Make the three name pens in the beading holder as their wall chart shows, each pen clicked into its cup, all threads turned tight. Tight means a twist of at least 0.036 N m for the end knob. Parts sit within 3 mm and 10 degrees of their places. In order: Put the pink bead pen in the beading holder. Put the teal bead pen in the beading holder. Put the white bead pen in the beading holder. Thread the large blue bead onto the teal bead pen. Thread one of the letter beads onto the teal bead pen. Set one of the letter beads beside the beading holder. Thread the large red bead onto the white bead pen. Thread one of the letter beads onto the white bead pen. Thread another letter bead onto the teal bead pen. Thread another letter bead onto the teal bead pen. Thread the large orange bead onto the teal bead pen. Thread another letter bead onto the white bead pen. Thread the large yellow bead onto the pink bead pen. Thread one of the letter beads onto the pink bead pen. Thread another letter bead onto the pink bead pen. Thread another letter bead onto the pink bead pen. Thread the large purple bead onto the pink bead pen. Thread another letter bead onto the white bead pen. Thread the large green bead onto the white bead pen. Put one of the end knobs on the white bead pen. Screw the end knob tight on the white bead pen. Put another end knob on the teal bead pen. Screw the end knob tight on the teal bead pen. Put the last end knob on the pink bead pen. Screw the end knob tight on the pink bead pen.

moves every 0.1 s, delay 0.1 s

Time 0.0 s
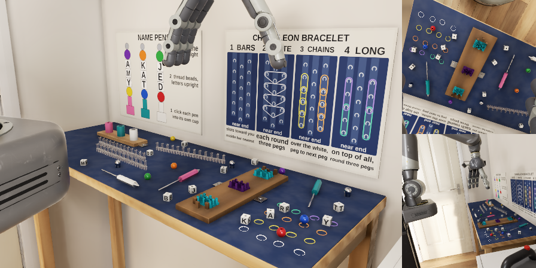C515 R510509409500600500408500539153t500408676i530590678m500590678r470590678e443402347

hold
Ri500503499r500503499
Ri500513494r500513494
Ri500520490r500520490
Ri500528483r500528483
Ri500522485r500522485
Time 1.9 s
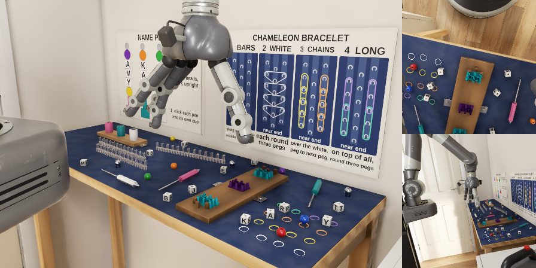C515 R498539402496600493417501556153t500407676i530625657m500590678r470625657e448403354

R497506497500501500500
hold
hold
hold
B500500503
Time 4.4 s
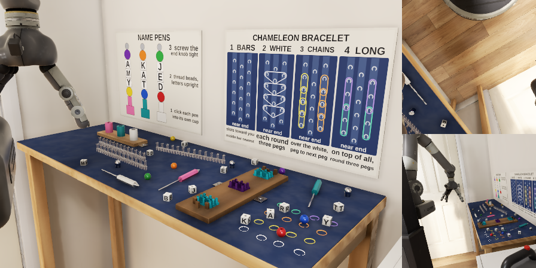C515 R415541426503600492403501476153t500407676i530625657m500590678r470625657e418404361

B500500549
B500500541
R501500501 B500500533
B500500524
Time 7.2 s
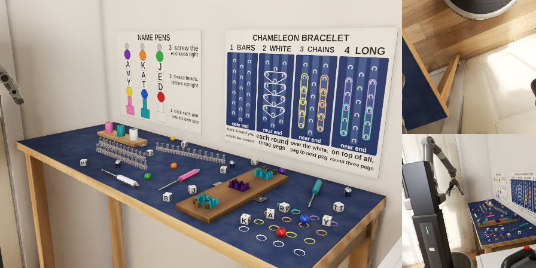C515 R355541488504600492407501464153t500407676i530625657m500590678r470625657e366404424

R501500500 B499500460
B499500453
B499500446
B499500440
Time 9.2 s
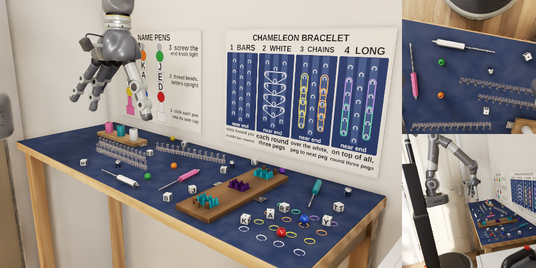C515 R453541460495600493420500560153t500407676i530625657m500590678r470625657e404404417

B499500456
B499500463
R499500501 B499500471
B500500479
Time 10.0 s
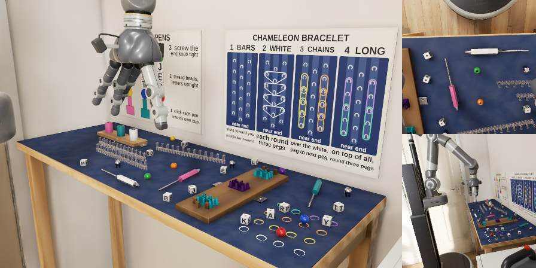C515 R465541445494600494433500574153t500407676i530625657m500590678r470625657e408404412

hold
R507503494501505499500
R516506486502511497500
R527511476503519495500
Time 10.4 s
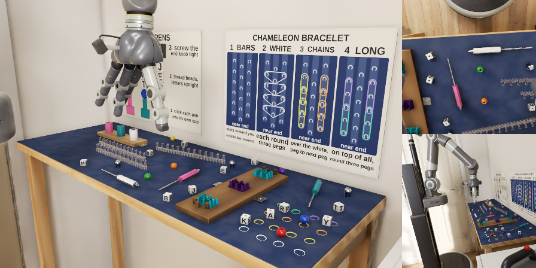C515 R467542443495600495437501578153t500407676i530625657m500590678r470625657e409404412

R536515469504526493500
R541517464504530491500
R544518463504532490500
R543518463502531489500
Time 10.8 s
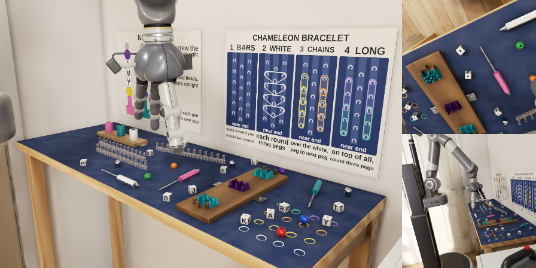C515 R484549430505600501473500596153t500407676i530625657m500590678r470625657e416406412

R540516466500528490500
R530512475500522492500
R519508483500514494500
R509503491499507496500
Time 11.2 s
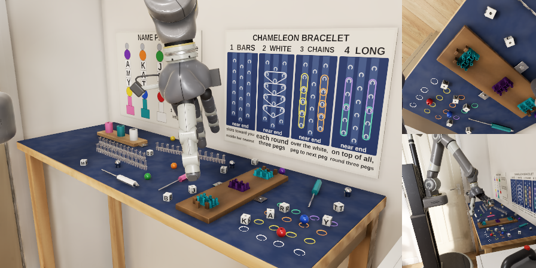C515 R499556417517599498511500599153t500407676i530625657m500590678r470625657e426410415

R503500498
hold
hold
R495498501500494501500
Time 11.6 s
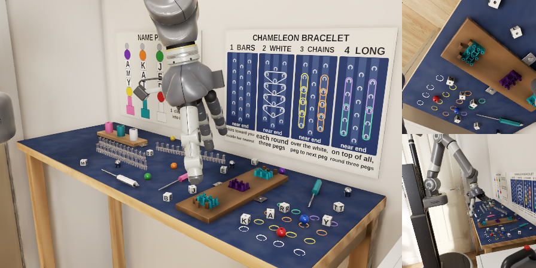C515 R501556416519598497515500599153t500407676i530625657m500590678r470625657e427410416

R489496504500487503500
R481494506500479506500
R475492507500472509500
R473491509499468509500
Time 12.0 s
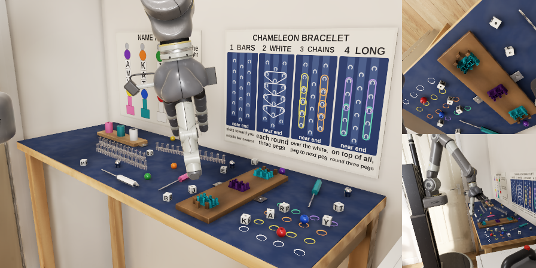C515 R495554418513599501490501599153t500407676i530625657m500590678r470625657e425409412

R473491509498469509500
R479493507498476507500
R487496505498485505500
R493498503499493503500
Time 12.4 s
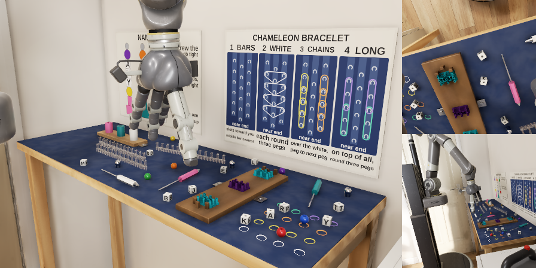C515 R484550421502600501451500587153t500407676i530625657m500590678r470625657e420407408

hold
hold
hold
R496501506500499501500
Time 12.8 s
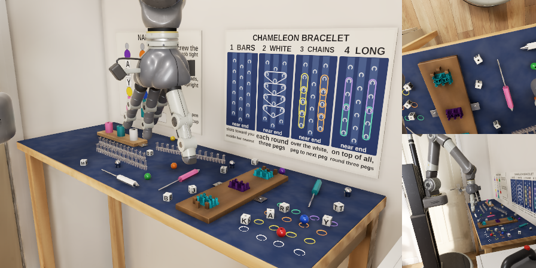C515 R483550421500600500448500585153t500407676i530625657m500590678r470625657e419406408

R489501515499497501500
R481501527498494502500
R475501536498493503500
R473502541498492503500
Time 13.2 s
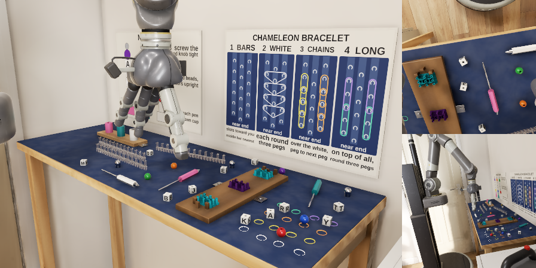C515 R477551430498600498442500582153t500407676i530625657m500590678r470625657e418406410

R474502539498492503500
R480501530498494503500
R487501519499496502500
R494501509
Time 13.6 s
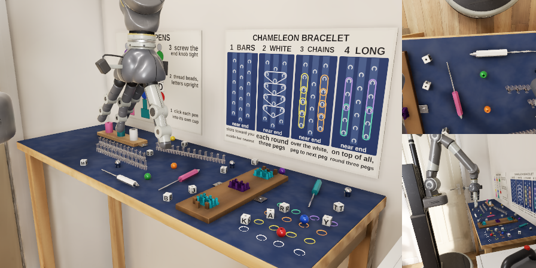C515 R467551445495600494434501575153t500407676i530625657m500590678r470625657e416406415

hold
hold
R500500500
R498500501
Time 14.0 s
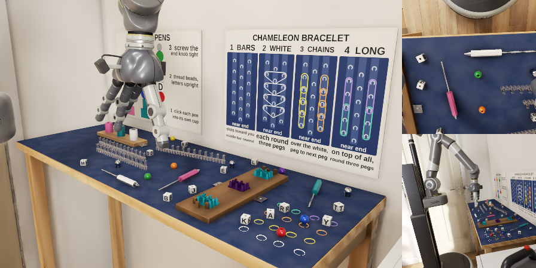C515 R466551446494600494434500575153t500407676i530625657m500590678r470625657e416407416

R493500506500498500500
R486500513500496500500
R475500524500494500500
R466499533500492500500
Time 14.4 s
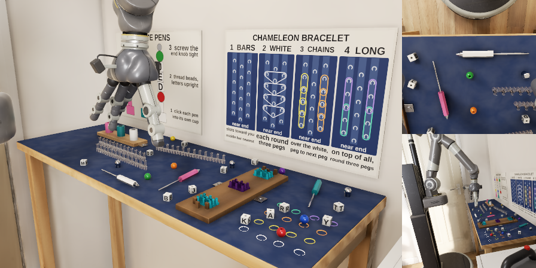C515 R461552450494600494431500572153t500407676i530625657m500590678r470625657e415406417

R462499536500490500500
R463500534500490501500
R471500526500493501500
R481500518501496500500
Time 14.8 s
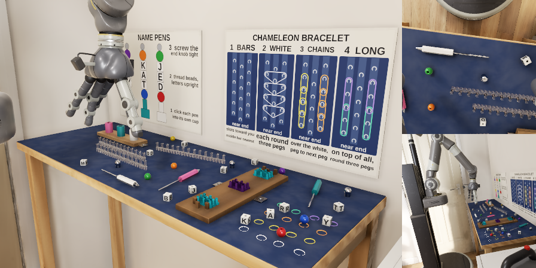C515 R445551465495600493421501561153t500407676i530625657m500590678r470625657e410406420

R491500509501498500500
hold
hold
hold
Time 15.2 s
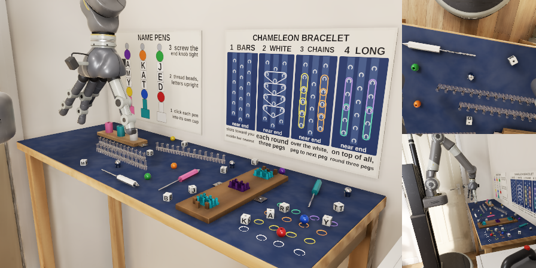C515 R441551468496600493419501559153t500407676i530625657m500590678r470625657e409406421

R493500504501498500500
R484499510501497500500
R472498517502495499500
R462498522503493498500
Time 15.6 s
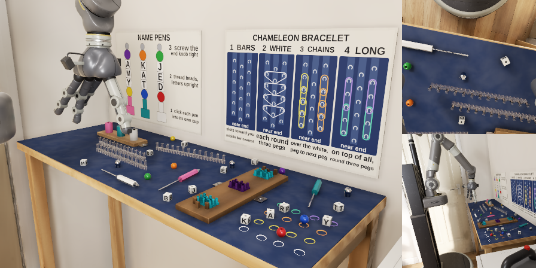C515 R436551471496600494418500557153t500407676i530625657m500590678r470625657e408406421

R458498524504492497500
R460498524504492498500
R469498519503494499500
R480499512502496500500
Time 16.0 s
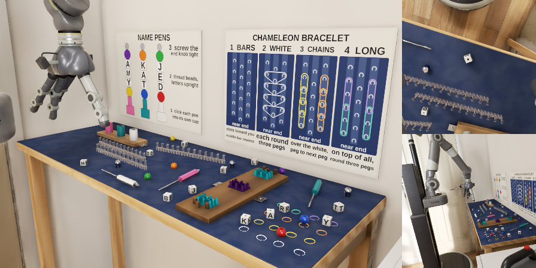C515 R419550481500600499412501547153t500407676i530625657m500590678r470625657e402405422

R491499506
hold
R500500500
hold
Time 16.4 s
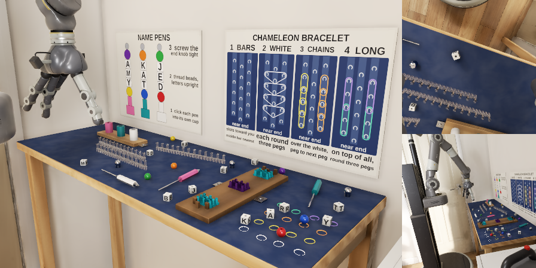C515 R415550484500600500411500545153t500407676i530625657m500590678r470625657e401405422

R500500500500499500500
R498502505501494499500
R496504510503488499500
R493506518506479498500
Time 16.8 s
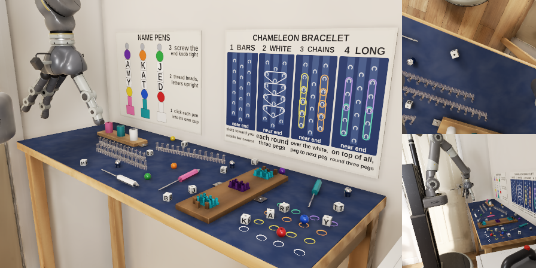C515 R414551485501600501408500539153t500407676i530625657m500590678r470625657e401405423

R491508524508472498500
R489509527509468499500
R490509526509469500500
R493507520507477500500
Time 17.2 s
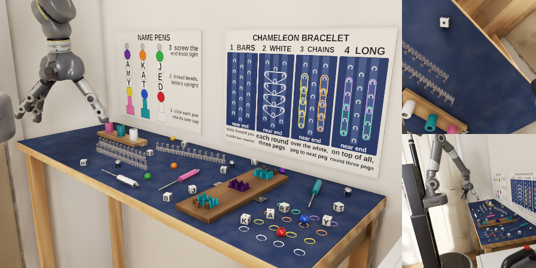C515 R410554496499599513400500496153t500407676i530625657m500590678r470625657e404407427

R496504513505485501500
R498501506503492501500
hold
R500500500501500500500
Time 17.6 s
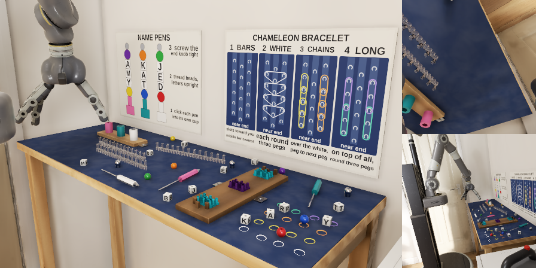C515 R408556501496598518403500476153t500407676i530625657m500590678r470625657e408408430

hold
hold
R501500499t500504500m500496500
R502500498500501500500t500512500m500488500
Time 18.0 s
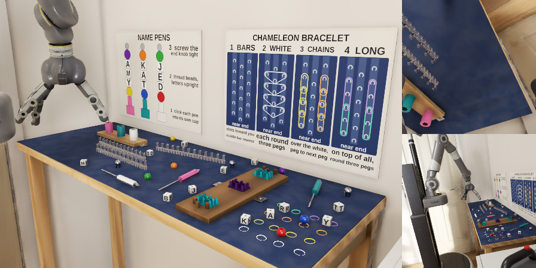C515 R408556501496598519403500476153t500407676i530625657m500590678r470625657e408408430

R505500497500502500500e497499499
R509500495499503500500t500510499m500490499
R513500492499504500500t500508499m500489499
R518500489499505500500t500507500m500489500
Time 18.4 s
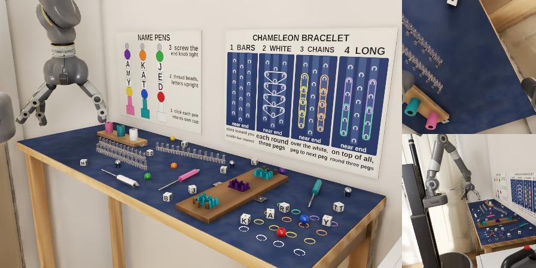C515 R411556499496598518402500480132t500421676i530625657m500576678r470625657e408408429

R523501486498507500500t500507500m500488500
R527502485498508500500t500507500m500487500
R530503483498509499500t500507500m500488500
R532504482498510499500t500508500m500488500
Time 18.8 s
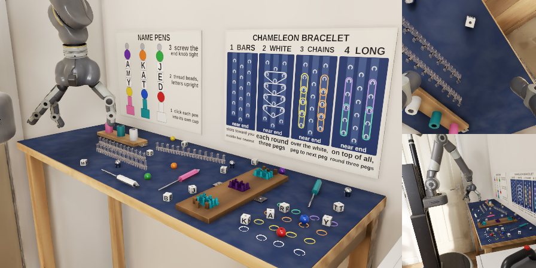C515 R422557493498599516400500490109t500429676i530625657m500561678r470625657e410408427

R533504481498510500500t500508500m500488500
R534505481497510500500t500509500m500488496
R534505480497510500500t500509499m500488490
R533505480497510500500t500510500m500487483
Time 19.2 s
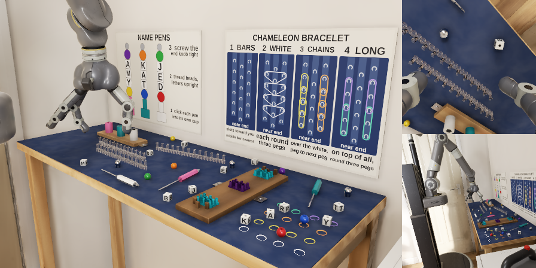C515 R437559485500599513400500506085t500437676i530625657m500545676r470625657e414408425

R534506480497511500500t500510499m500488486
R534506481498511500500t500510500m500489492
R534506481498510500500t500511494m500490498
R533506480497510500500t500512489m500494500
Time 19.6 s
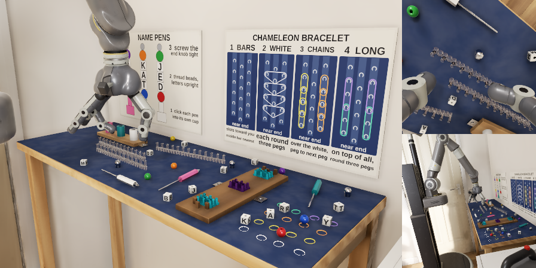C515 R452561477501600509402499522059t500448676i530625657m500530660r470625657e420410424

R534506480497510500500t500512485m500495500
R534506480498510500500t500513487m500495500
R533507481498510500500t500510492
R533507481497510500500t500508496e514508505
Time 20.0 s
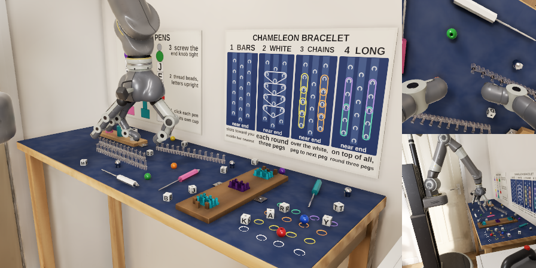C515 R467564468501600506407499537035t500465660i530625657m500523660r470625657e427413424

R532507482498510500500t500506499e514509504
R530507483498510501500t500505501
R527507484498508501500t500502500m500499499
R523506487498507500500t500503499i500498502m500495498r500498502
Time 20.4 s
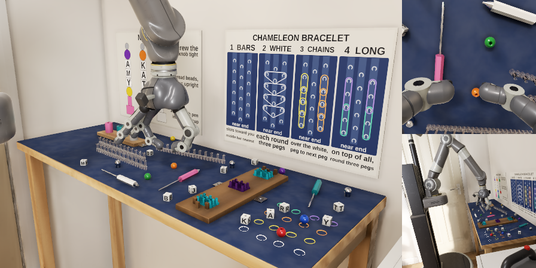C515 R481567460500600502414499551026t500472658i530625657m500522660r470625657e434417425

R518506490499506500500t500503500i500501500m500500499r500501500
R513506492499504500500t500502499i500499501m500498499r500499501
R509508494499502500500t500505499i500496504m500495498r500496504
R506509497500502500500t500502500i500500499m500502501r500500499
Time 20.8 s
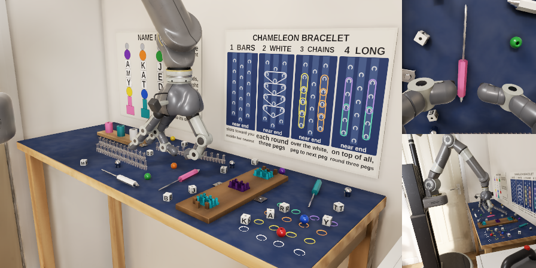C515 R489570456500600500418500557022t500474657i530624658m500519659r470624658e440420425

R502512498i500502498r500502498
R501514499t500500501
R501513500
R500511500
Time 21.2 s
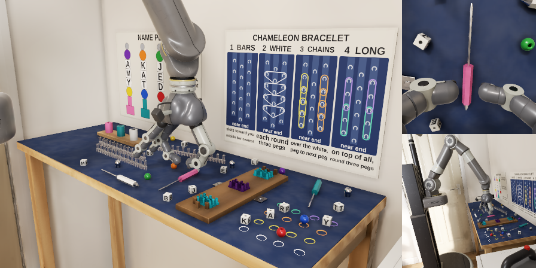C515 R490576455499600500419499558022t500476658i530624657m500521660r470624657e444423426

R500507500
R499504501
R499502501
hold
